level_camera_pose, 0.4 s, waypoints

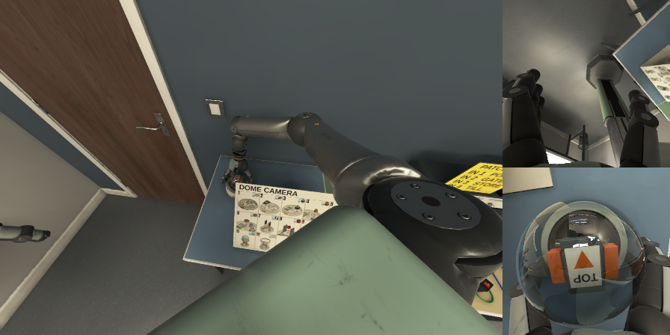R -65 723 486, -7 97 -22, -98 -2 20, 112, tips 0 -67 146, 23 78 145, 0 63 146, -23 79 145. L -426 291 48, 0 100 0, 86 0 52, 126, tips 0 76 145, 23 -74 147, 0 -74 147, -23 -74 147. Base. Camera 757, 0 78 62, 100 0 0
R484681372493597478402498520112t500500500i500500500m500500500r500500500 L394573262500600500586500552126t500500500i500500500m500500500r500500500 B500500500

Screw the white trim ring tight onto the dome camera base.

R488683369481597487439499579098t500523503m500459500 B500501500
